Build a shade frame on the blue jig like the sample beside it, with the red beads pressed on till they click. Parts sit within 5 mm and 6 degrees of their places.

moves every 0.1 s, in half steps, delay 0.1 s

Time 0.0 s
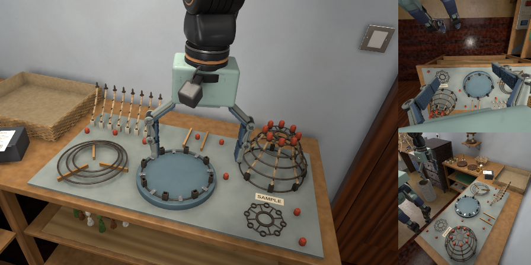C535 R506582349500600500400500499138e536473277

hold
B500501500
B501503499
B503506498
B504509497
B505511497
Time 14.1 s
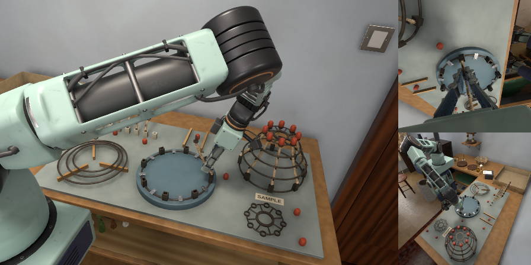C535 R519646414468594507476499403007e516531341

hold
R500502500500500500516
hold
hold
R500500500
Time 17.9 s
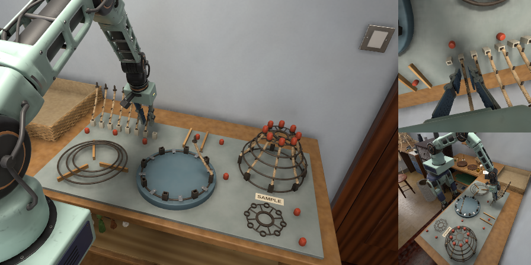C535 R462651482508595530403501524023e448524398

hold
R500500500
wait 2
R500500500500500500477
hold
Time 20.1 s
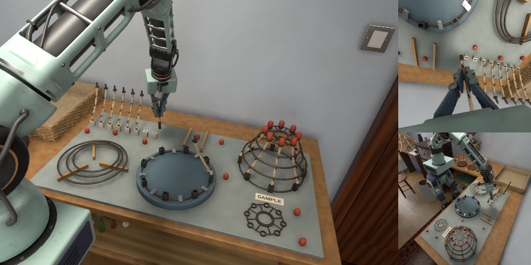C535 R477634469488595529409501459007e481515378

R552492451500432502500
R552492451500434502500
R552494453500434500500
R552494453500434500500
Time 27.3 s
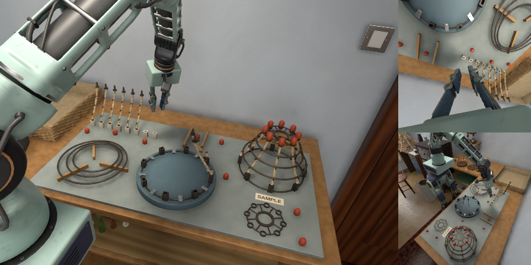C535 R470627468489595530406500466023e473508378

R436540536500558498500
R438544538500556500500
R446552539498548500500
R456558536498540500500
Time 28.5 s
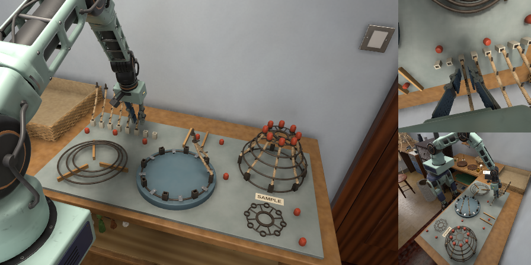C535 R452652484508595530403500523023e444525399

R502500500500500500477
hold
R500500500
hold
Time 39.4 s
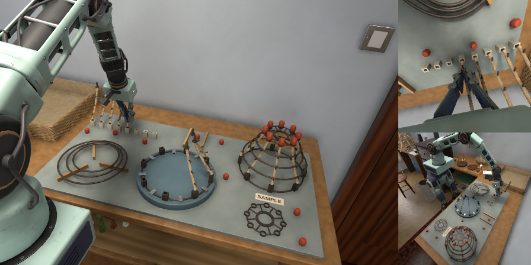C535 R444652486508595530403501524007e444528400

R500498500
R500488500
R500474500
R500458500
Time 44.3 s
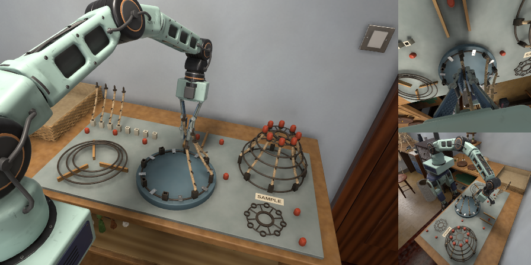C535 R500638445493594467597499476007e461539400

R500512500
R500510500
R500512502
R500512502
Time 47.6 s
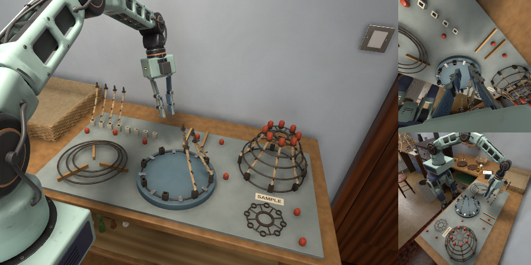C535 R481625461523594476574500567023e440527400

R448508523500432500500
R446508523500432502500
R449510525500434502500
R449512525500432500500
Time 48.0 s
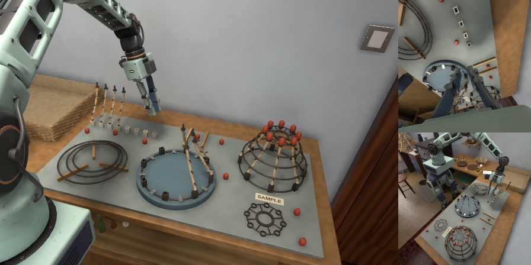C535 R469627466531594490531500595023e431520397

R448512523500432500500
R446510523500434502500
R449514525500434502500
R451514524500434500500
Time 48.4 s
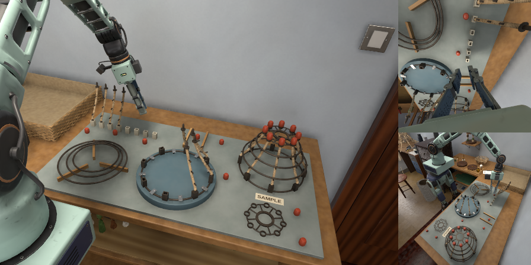C535 R456630472532595508474500597023e427514394

R449516525500432500500
R449516527500432502500
R449518527500434502500
R451522528500434502500
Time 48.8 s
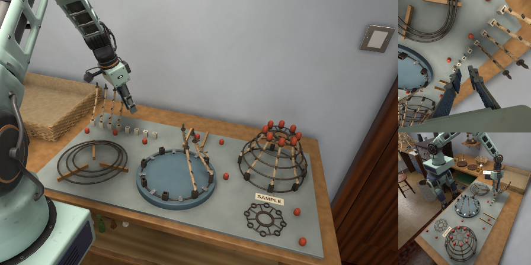C535 R446633477525595521434501575023e429513393

R451526528500434500500
R459530527500442500500
R467534526500454502500
R481538523500472502500
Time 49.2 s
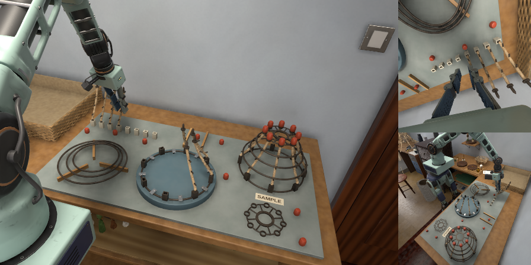C535 R436639483513595529407501536023e434517395

R494544519500488500500
R500544514500496500500
R503536512
R503522508
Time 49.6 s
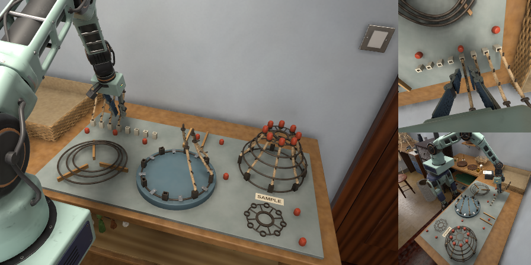C535 R434648487508595530403501523023e437526400

R502514504
R500508502
hold
hold
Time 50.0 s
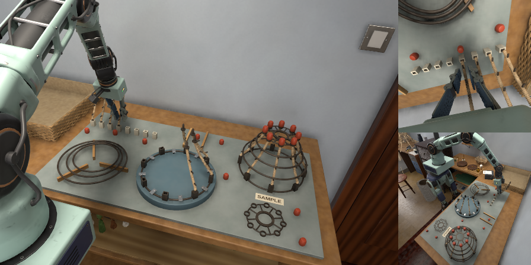C535 R434652489508595530403501523023e437529401

R500500500500500500477
hold
hold
hold
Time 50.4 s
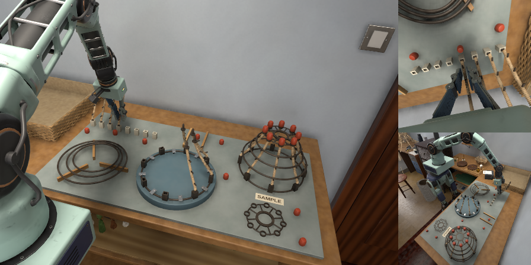C535 R434652489508595530403501523008e437529401

hold
hold
hold
R500492500e510494497
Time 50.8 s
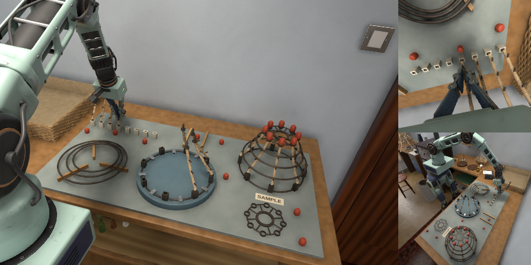C535 R434652489508595530403501523007e437529401

R500480500
R502464500
R500452500
R508448487
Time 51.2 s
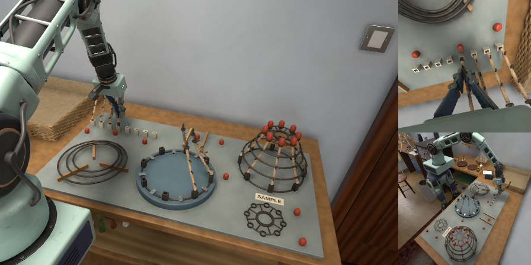C535 R434646489508595530403501523007e439524399

R522452465
R538460437
R552468415
R560476402500500500500
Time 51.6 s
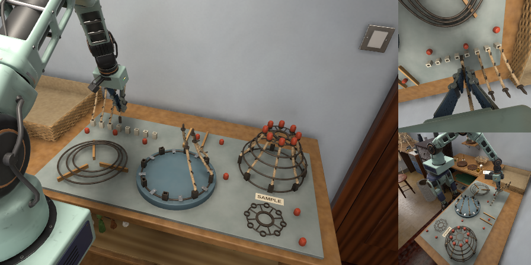C535 R440637479508595531403501523007e443510391

R563480395500500500500
R563484395
R563488395
R563490395
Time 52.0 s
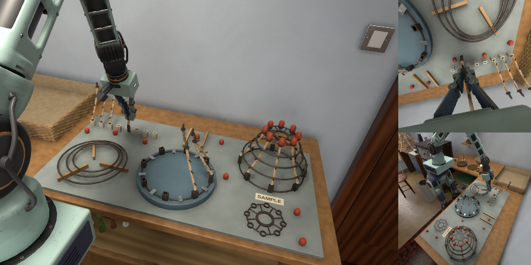C535 R454633456508594532403500523007e449496378

R561490395500500500500
R563490393
R563490395
R563492395
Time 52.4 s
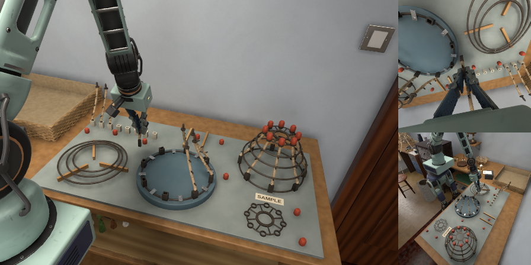C535 R466631436508594533403500523007e454489369

R561494395
R561494395500500500500
R562496397
R553502411
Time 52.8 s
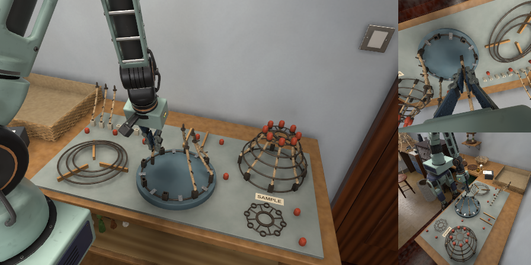C535 R481629410508594533403500523007e466482351

R542508430
R526516454
R511522478
R505520495500502498500
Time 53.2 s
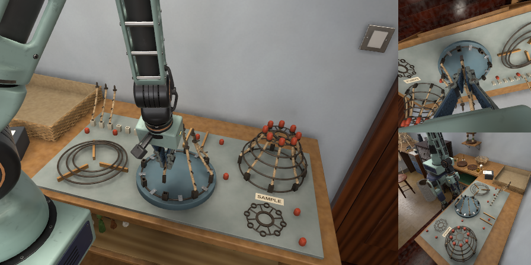C535 R489631396508594533403500523007e472483347

R502514500
R500508500
hold
hold
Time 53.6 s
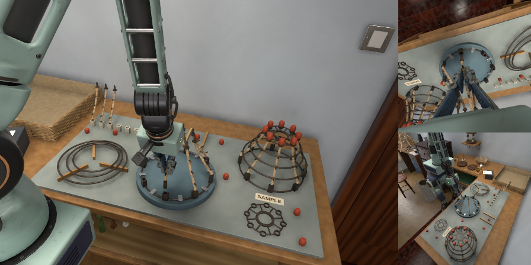C535 R489634396509594533403501524007e470484351

hold
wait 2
R500504502
R500510502
R500512502
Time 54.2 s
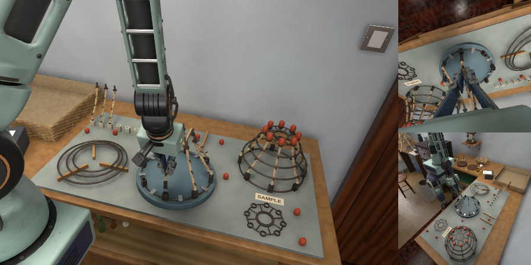C535 R489635396509594533403501524007e470485351

R500510502498500500500
R500510502
R500512500
R500512500
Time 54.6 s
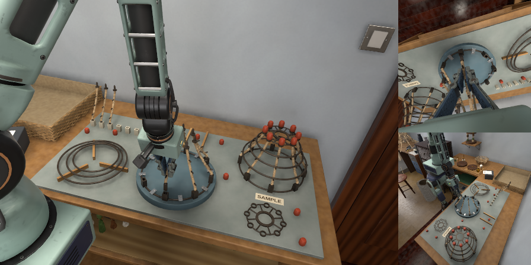C535 R490638397508594532403501524007e471487355

R500510500e500508514
R500510500e500508512
R500512500e500510514
R500512500e502510514
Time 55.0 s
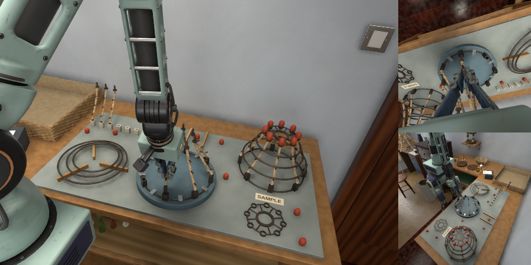C535 R490640397508594532403501524007e471488357

R498512500e502508514
R500510500e502510512
R500512500e502510512
R500512500e503510512
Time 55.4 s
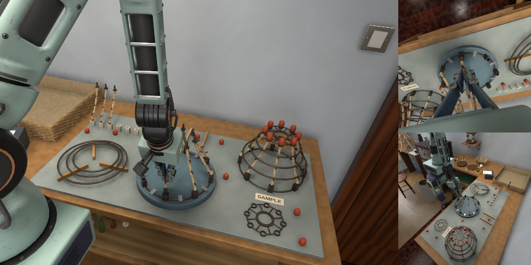C535 R490643396508594532403501524007e472491360

R500512502e502510514
R500510502e502510512
R500510502e503510512
R500512502e503510512
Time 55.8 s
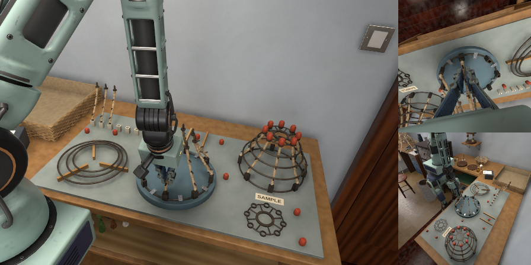C535 R490645397509595532403501524007e472492362

R500510502e503510510
Re502504504
hold
hold
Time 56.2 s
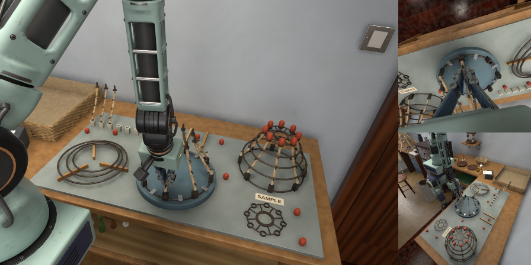C535 R490646397508595532403501524007e473494364

R500500502502498502516
hold
R500502498500500500500
hold
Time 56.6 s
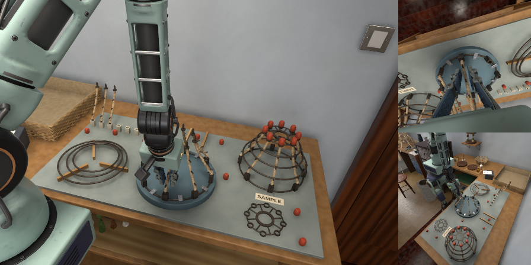C535 R490646397508594532403500523023e474494363

R500498498
R499488496
R497474490
R496452484
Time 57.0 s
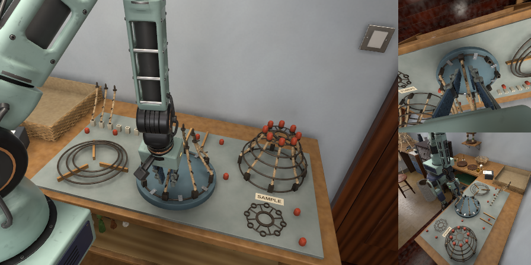C535 R489645396508594532403500523023e473493363

R492436481
R483426490
R474424499
R464432519
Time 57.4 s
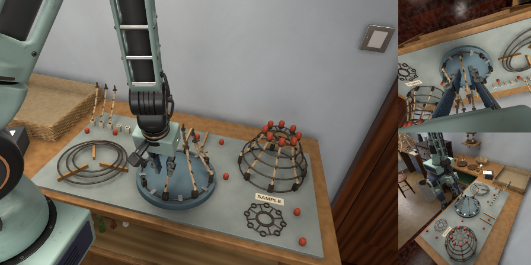C535 R486628394508594532403501523023e467480343

R451444544
R438460570
R429478592e470502534
R428496598
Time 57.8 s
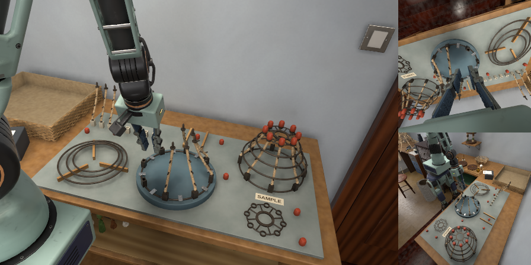C535 R473619407509594532403501523023e459477342

R430506604
R432512601
R432516601500500502500
R434520603
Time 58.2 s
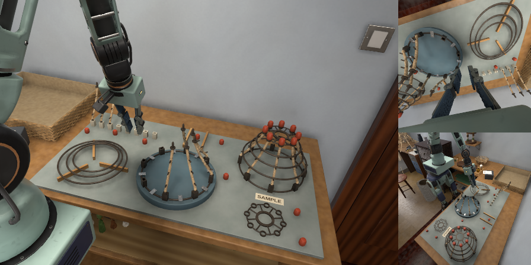C535 R458621430508595531403500523023e453482358

R437524605500500500500
R436526603
R436526601500500500500
R440530600
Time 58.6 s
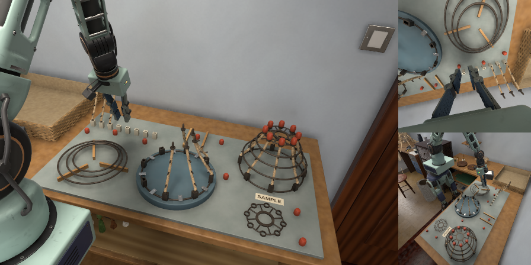C535 R446626450508595530403501523023e449490371

R440532602e483568571
R440536602
R442538602
R450544595
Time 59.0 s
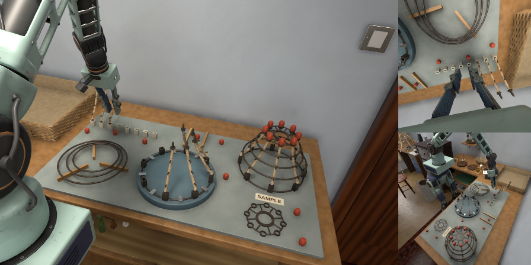C535 R431634475508595530403501524023e444510391

R458548584
R474550564
R489552542
R501546522
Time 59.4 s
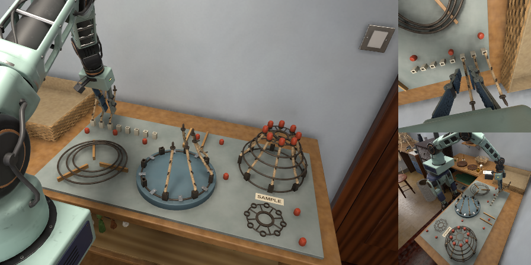C535 R424645489508595530403501524023e439527400

R506536513
R505524509
R503516506
hold
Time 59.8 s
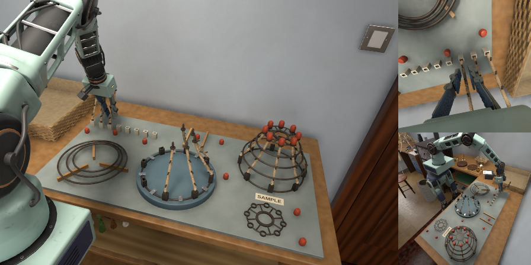C535 R425651491508595531403501523023e438532402

R502502500500500500500
R502500500
hold
hold
hold
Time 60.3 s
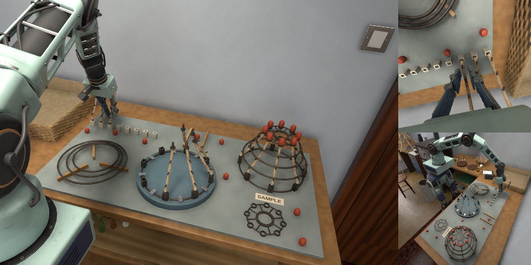C535 R425652491508595531403501523023e438533402

R502500500500500500477
hold
hold
hold
hold
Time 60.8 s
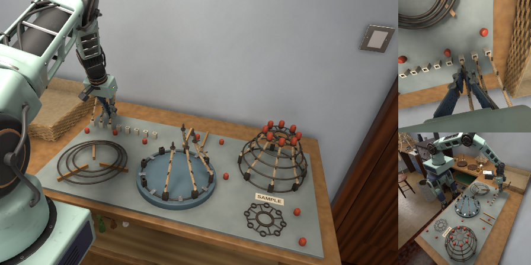C535 R425652491508595531403501523008e439533402

hold
R500496498
R500486500
R500474500
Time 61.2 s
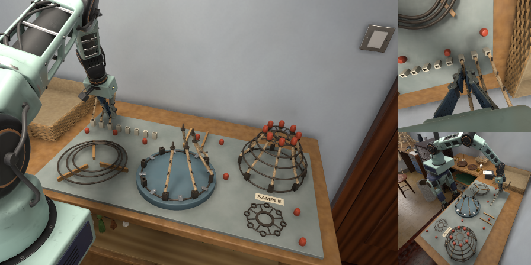C535 R425651491508595531403501523007e439532402

R500460500
R502448500500504500500
R511450493500514500500
R522456483500526500500
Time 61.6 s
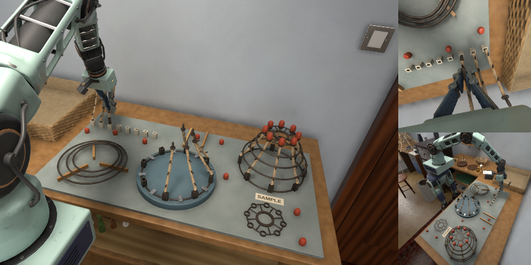C535 R425643491508595531403500525007e439527400

R537466471500540500500e494462483
R548472462500554500500e490464483
R553482457498560500500
R551486455498562498500
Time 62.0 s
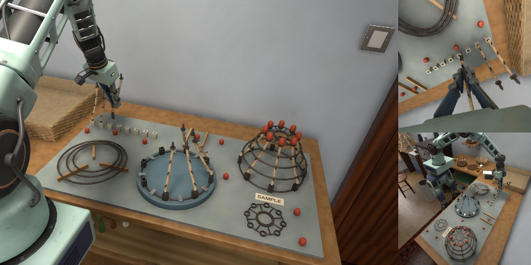C535 R433635485516595528414500551007e438518396

R553490455500562498500
R553490455500562498500
R555492455500562500500
R553494455500562500500
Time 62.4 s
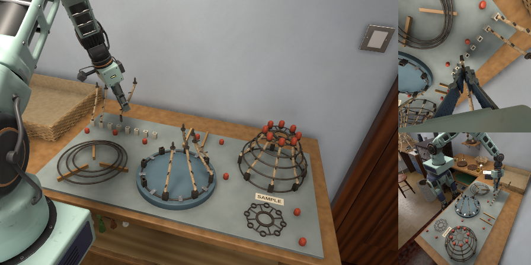C535 R445632474528595516451500587007e434513393

R552494453500564498500
R553492455498564498500
R551492455498560500500
R553494455500560500500e518500500
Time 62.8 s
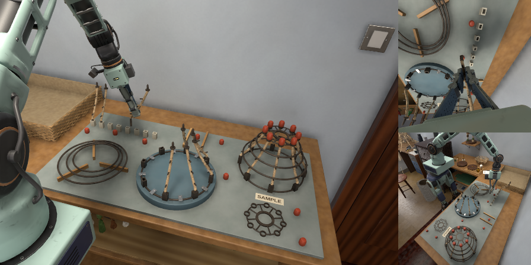C535 R457631464533594501497500600007e434512393

R554494453500562498500e522502501
R551494455498560498500
R549494456498562498500
R549494456500562500500
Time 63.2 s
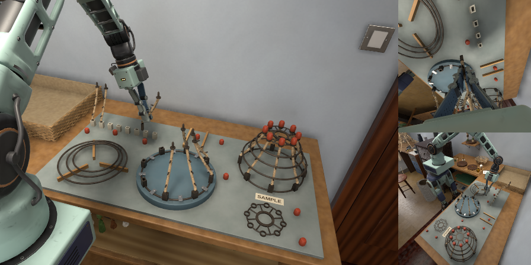C535 R467629455531594488538500593007e437512393

R551496455500560500500
R549498457498558500500
R540504465498546500500
R529508474500534498500
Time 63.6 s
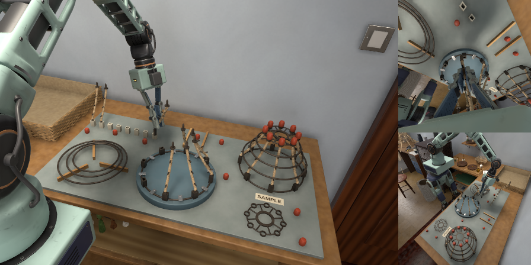C535 R478629445522594475575500566007e443513393

R516514486500520498500
R505520495
R502520498
R500512500500500500500
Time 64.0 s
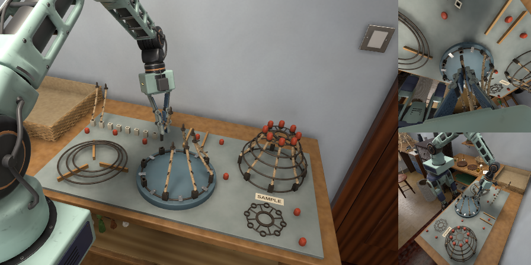C535 R482632442518594471585500552007e446516394

hold
hold
hold
R500504500
R500508498
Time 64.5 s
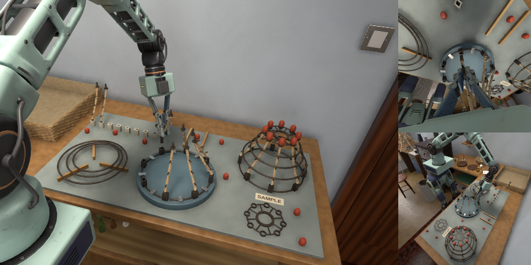C535 R482633442518594471585500552007e446517394

R500510498502500500500
R500512498
R500510500
R500512500500500502500
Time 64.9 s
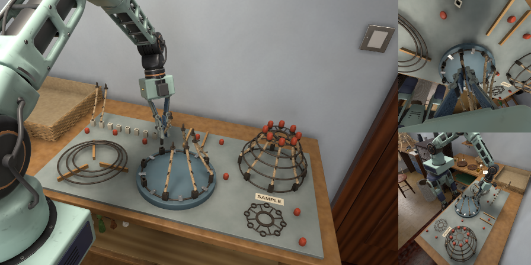C535 R482635441518594472585499552007e446517395

R500512500
R500512500
R500510502
R500510502
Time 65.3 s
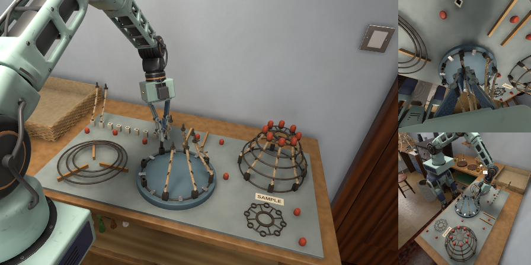C535 R482638441517594472585500552007e447519395

R500510500
R500510498
R500512500
R500512502
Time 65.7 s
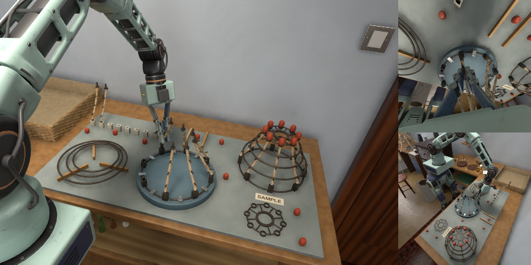C535 R482640441518594472585500552007e447520396

R500512502
R498510500
R498510500
R500512500
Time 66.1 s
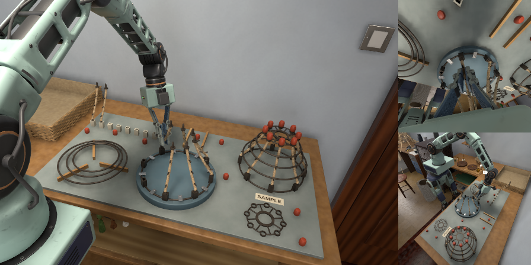C535 R482643441518594472585500552007e447522397

R500512502
R500512502
R498510502
hold
